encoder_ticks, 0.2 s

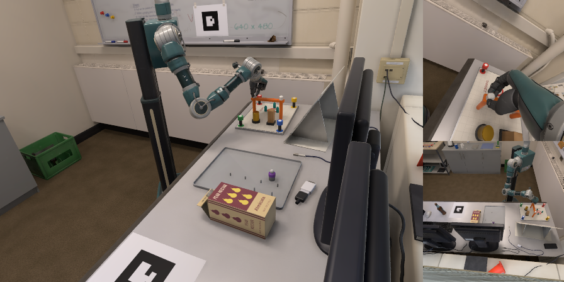R joints 16 23 -14 111 54 -86 -17, 470 -74 882, -12 15 -98, 65 76 4, 11, tips 15 34 124, 23 60 125, 6 59 125, -10 43 56, -22 42 51. Torso joints 726. Base. Camera 174 -1490 1420, 2 87 -49, 99 -8 -10
2231,2314,1890,3308,2666,1073,1852,11,15,34,124,23,60,125,6,59,125,-10,43,56,-22,42,51,726,0,0,2048

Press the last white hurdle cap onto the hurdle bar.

2222,2309,1890,3295,2659,1083,1838,0,18,58,115,21,48,120,5,47,119,-10,43,56,-22,42,51,726,0,0,2048
